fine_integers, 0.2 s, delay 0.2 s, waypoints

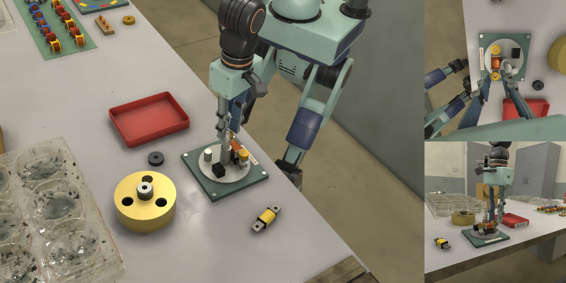R 473 91 90, 0 0 -100, 99 -13 0, 29. Base. Camera 1084 451 755, -59 -39 -71, -59 80 5
47327,9144,9002,-23602,-20731,-2,2850,0,0,0

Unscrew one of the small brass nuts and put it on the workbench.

47345,9160,8903,-30410,-7794,-12,2854,-9,46,0
